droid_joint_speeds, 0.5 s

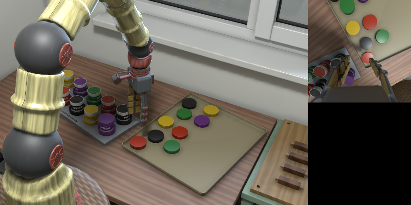R joints -22 22 37 87 1 35 41, 551 215 103, -2 1 -100, -34 -94 0, 67. Torso joints 282. Base. Camera -318 -705 1117, 57 56 -60, 71 -70 2

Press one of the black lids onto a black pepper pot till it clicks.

[0.16, 0.21, 0.02, -0.15, -0.02, -0.08, 0.15, 0.49, 0.000, 0.000, 0.000, 0.000]
